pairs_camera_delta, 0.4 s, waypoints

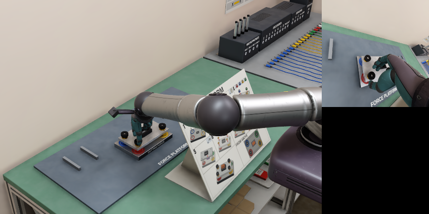R -80 108 1462, -1 85 53, -18 -52 83, 39, tips 15 20 124, 23 74 125, 7 74 125, -9 40 66, -22 39 59. Base. Camera 951, 1 -85 -53

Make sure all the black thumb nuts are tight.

position x=+0 y=+10 z=+6 rotation rx=+0.0 ry=+0.0 rz=+0.0 grip=+1 thumb thumb_x=+0 thumb_y=+0 thumb_z=+0 index index_x=+1 index_y=+1 index_z=+0 middle middle_x=+0 middle_y=+0 middle_z=+0 ring ring_x=+0 ring_y=+0 ring_z=+0 little little_x=+0 little_y=+0 little_z=+0 | base forward=+0 left=+0 turn_left=+0.0
